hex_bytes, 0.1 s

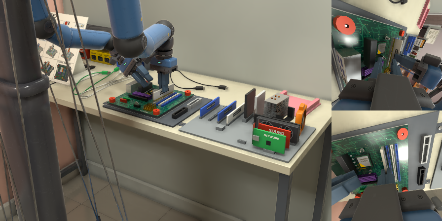R -24 605 1529, -3 100 -3, 82 0 -58, 5. L -90 597 1587, 64 62 -45, 50 -79 -36, 26. Base. Camera 1489, -1 42 91, 100 3 0

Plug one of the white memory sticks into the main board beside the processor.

80980280E800800800FFF800800800800800800B80800800800
